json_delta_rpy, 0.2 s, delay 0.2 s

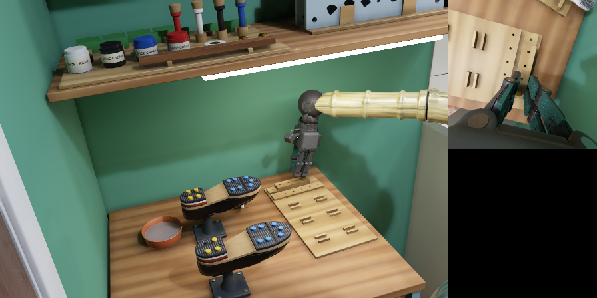R 891 -45 65, 0 20 -98, 100 -3 -1, 18. Base. Camera -201 464 792, 86 -20 -46, -28 -96 -10

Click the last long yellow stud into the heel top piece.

{"arm": {"position": {"x": 0.2, "y": -0.1, "z": -1.6}}}
